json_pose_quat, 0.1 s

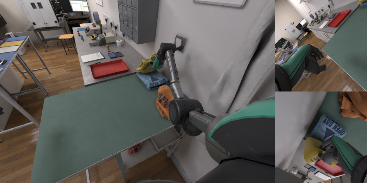R 679 -445 1072, 96 -10 -26, -27 -5 -96, 0, tips 12 42 123, 22 56 125, 4 58 125, -12 51 122, -28 53 110. L 498 330 1103, 16 -6 -98, -93 32 -17, 27, tips 15 -26 125, 21 -67 125, 4 -68 125, -13 -68 121, -28 -70 109. Base. Head -25 42. Camera 85 -35 1441, 66 -31 -68, -42 -91 1
{"right": {"position": [0.679, -0.445, 1.072], "rotation": [0.389, -0.555, 0.567, -0.467], "gripper": 0.000, "thumb": [0.012, 0.042, 0.123], "index": [0.022, 0.056, 0.125], "middle": [0.004, 0.058, 0.125], "ring": [-0.012, 0.051, 0.122], "little": [-0.028, 0.053, 0.110]}, "left": {"position": [0.498, 0.330, 1.103], "rotation": [0.049, -0.577, 0.812, -0.073], "gripper": 0.027, "thumb": [0.015, -0.026, 0.125], "index": [0.021, -0.067, 0.125], "middle": [0.004, -0.068, 0.125], "ring": [-0.013, -0.068, 0.121], "little": [-0.028, -0.070, 0.109]}, "base": [0.000, 0.000, 0.000], "head": [-0.435, 0.734]}

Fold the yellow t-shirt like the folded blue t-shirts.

{"right": {"position": [0.669, -0.444, 1.064], "rotation": [0.384, -0.560, 0.572, -0.460], "thumb": [0.018, 0.068, 0.110], "index": [0.020, 0.040, 0.118], "middle": [0.005, 0.048, 0.121], "ring": [-0.012, 0.050, 0.122]}, "left": {"thumb": [0.015, -0.025, 0.125], "ring": [-0.013, -0.067, 0.121], "little": [-0.027, -0.069, 0.109]}}
